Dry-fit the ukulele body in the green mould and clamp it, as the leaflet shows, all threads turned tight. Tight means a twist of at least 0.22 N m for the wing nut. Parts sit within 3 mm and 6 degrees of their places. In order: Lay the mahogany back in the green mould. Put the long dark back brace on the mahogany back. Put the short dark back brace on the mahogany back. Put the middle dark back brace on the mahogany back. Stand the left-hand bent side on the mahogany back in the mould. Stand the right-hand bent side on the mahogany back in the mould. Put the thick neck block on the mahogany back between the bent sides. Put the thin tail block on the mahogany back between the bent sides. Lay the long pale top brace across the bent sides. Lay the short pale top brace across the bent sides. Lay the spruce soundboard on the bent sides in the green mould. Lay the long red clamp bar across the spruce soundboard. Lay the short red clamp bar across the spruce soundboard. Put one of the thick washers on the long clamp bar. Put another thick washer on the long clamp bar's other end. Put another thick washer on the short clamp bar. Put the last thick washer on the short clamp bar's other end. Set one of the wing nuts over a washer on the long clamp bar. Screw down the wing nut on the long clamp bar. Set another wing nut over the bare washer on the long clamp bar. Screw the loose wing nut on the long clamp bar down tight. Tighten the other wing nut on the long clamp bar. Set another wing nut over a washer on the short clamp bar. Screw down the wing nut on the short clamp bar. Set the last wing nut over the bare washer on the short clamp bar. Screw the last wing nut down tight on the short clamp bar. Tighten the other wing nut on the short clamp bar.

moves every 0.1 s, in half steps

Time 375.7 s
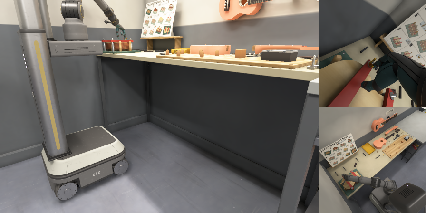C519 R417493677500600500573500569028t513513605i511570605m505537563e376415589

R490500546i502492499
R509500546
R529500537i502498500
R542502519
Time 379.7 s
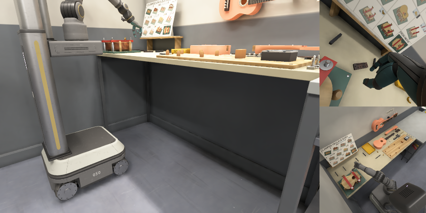C519 R459492640500600500594500535015t513520604i513558605m505537563e386408580

R605522391500534500500
R605522391500532500500
R605522391500534500500
R603522390500534500500
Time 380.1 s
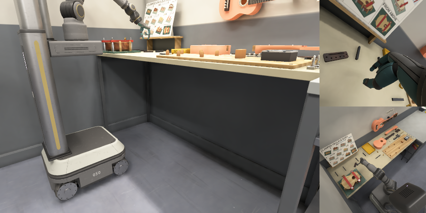C519 R474495625500600500598500520015t513520604i513558605m505537563e393408579

R603522390500534500500
R603522390500534500500
R603522390498534499500
R602522392498532499500
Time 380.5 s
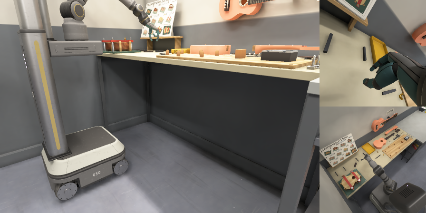C519 R492499605499600500600501498015t513520604i513558605m505537563e402412579

R602522392500532500500
R603522390500534500500
R603522390500534500500
R603522390499534497500
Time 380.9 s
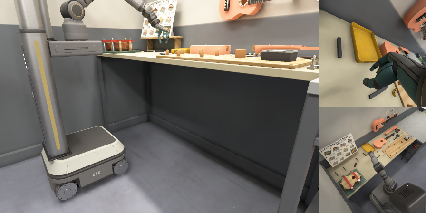C519 R509503587499600500598501479015t513520604i513558605m505537563e414418577

R602522392501534498500
R602522392501534498500
R601522393500532500500
R589520405500528500500
